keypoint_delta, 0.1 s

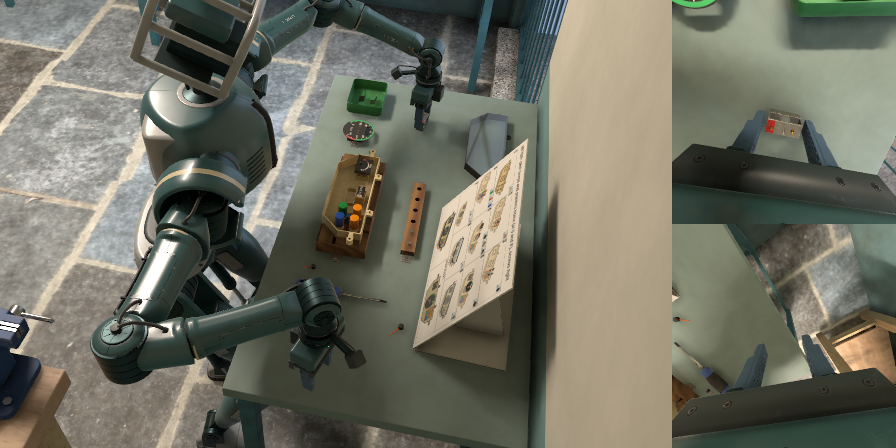R -4 1106 657, 0 100 0, -49 0 -87, 49. L 271 1228 1526, 0 100 -1, 43 1 90, 52. Base. Camera 1256, 2 74 68, 100 -3 0

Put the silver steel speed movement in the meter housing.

R500500500 L500504500500500500500500500 B500500500
